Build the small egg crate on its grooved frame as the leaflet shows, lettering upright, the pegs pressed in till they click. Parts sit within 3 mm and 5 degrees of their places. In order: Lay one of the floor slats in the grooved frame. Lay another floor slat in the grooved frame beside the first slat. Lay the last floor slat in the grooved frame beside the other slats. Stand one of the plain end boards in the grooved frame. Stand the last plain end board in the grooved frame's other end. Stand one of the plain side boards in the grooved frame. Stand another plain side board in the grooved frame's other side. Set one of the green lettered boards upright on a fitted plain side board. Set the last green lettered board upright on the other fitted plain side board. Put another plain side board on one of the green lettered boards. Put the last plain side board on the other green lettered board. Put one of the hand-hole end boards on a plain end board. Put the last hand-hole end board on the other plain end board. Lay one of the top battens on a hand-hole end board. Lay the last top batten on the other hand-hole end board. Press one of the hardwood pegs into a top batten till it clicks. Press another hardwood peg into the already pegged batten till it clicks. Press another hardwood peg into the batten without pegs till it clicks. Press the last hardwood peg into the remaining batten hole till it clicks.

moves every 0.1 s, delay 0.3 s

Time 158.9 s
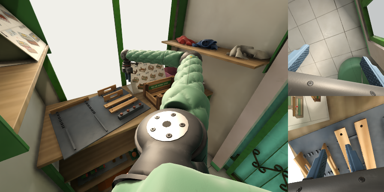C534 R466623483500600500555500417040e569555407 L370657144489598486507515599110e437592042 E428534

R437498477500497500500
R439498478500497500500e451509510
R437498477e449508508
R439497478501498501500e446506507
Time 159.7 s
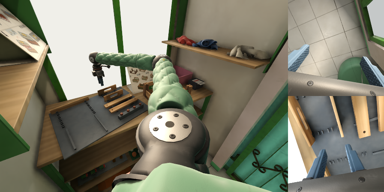C534 R412623465500600500561500421040e532562416 L370657144489598486507515599110e438591042 E428534

R438498477501498501500
R440499478501498500500e438503490
R439500477500498500500e434502487
R444504479e438504485
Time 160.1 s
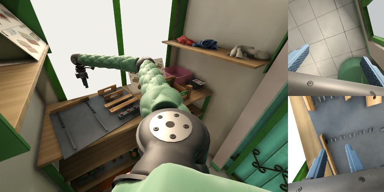C534 R385623456500600500564500423040e508565416 L371657144489598486507515599110e438591042 E428534

R453512482501499501500
R466516487501499501500
R482519493
R494516497
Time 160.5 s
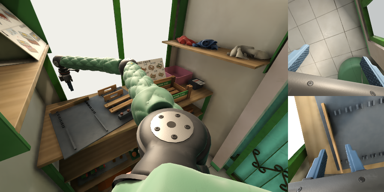C534 R362625448501600499565499424040e484567412 L371657144489598486507514599110e438591042 E428534

R500509499
hold
hold
hold
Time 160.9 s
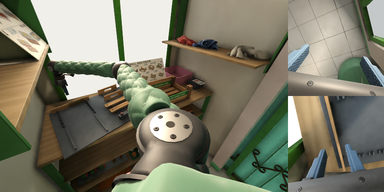C534 R352632445500600500566500425040e475570409 L371657144489598486507514599110e439590042 E428534

hold
hold
R502499501
hold
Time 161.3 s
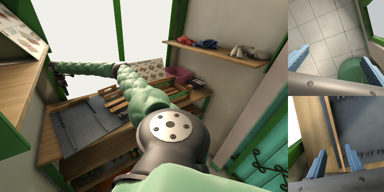C534 R352633444500600500566500425040e474570409 L371656144489598486507514599110e439590042 E428534

hold
hold
R500512499500500500483
R500526499
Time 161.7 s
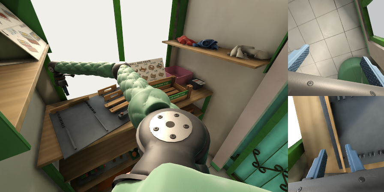C534 R352633445500600500566500425040e474570409 L371656144489598486507514599110e439590042 E428534

R501536499
R501537499e489516493
R501536499e488514493
R501530499
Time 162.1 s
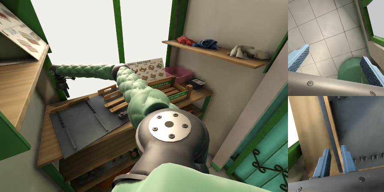C534 R352641445500600500566500425023e473573409 L371657144489598486507514599110e439590042 E428534

R501525499
R501518499
R501511500
R501506500
